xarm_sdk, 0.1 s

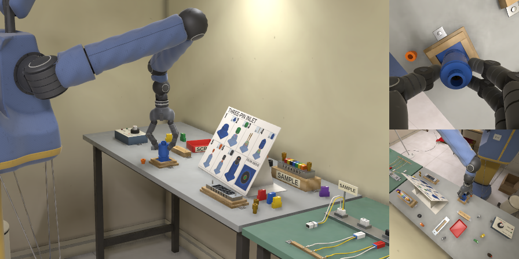R 687 -137 90, 2 -3 -100, 73 -68 3, 36, tips 0 -30 176, 15 30 178, -15 29 178. Camera -1011 -2245 859, 65 72 -25, 75 -66 1
arm.set_servo_cartesian([686.7, -136.9, 89.8, 178.3, 0.5, 47.0])
arm.set_gripper_position(202)
arm.move_thumb(0.0, -29.5, 176.2)
arm.move_index(15.2, 29.7, 178.2)
arm.move_middle(-15.2, 28.9, 178.3)

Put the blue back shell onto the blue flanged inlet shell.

arm.set_servo_cartesian([687.4, -136.4, 86.5, 178.3, 0.5, 33.1])
arm.set_gripper_position(120)
arm.move_thumb(0.0, -13.0, 170.7)
arm.move_index(15.2, 14.9, 174.2)
arm.move_middle(-15.2, 15.2, 174.8)
